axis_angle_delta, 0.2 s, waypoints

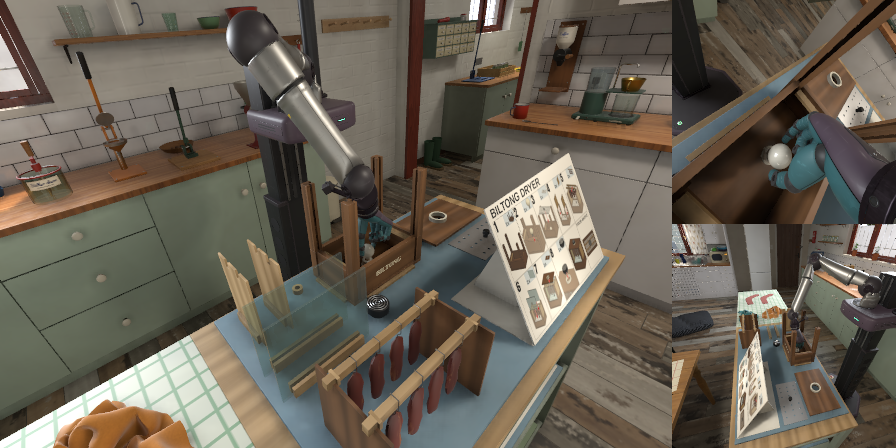R 427 -80 76, 6 -23 -97, -24 94 -24, 30, tips 15 15 124, 15 78 125, 7 44 74, -10 40 66, -22 39 59. Base. Camera 956 -596 597, -68 53 -51, 65 76 -8

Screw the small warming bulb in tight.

position: 0.0 0.0 0.0; rotation: 0.01 0.03 1.00 0.9; gripper: 2.9; thumb: 0.0 0.3 0.0; index: 0.0 -0.2 0.0; middle: 0.0 0.0 0.0; ring: 0.0 0.0 0.0; little: 0.0 0.0 -0.1
base: 0.0 0.0 0.0
